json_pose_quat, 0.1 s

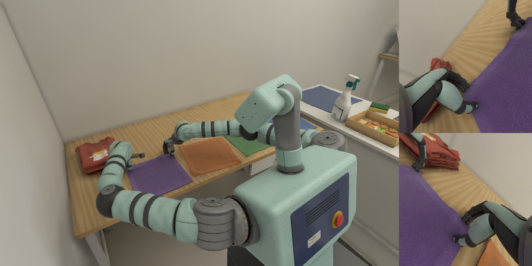R 710 85 797, 0 17 -99, 100 9 1, 34, tips 13 16 104, 18 63 105, 3 62 105. L 727 283 798, 1 -1 -100, -98 17 -1, 34, tips 13 -16 104, 18 -62 105, 3 -62 105. Base. Camera -162 439 1523, 71 -44 -55, -55 -83 -4
{"right": {"position": [0.710, 0.085, 0.797], "rotation": [0.059, -0.673, -0.735, -0.063], "gripper": 0.034, "thumb": [0.013, 0.016, 0.104], "index": [0.018, 0.063, 0.105], "middle": [0.003, 0.062, 0.105]}, "left": {"position": [0.727, 0.283, 0.798], "rotation": [0.000, -0.643, 0.766, -0.009], "gripper": 0.034, "thumb": [0.013, -0.016, 0.104], "index": [0.018, -0.062, 0.105], "middle": [0.003, -0.062, 0.105]}, "base": [0.000, 0.000, 0.000]}

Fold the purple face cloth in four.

{"right": {"position": [0.709, 0.085, 0.795]}, "left": {"position": [0.726, 0.283, 0.795], "gripper": 0.033, "index": [0.018, -0.063, 0.105], "middle": [0.003, -0.063, 0.105]}}
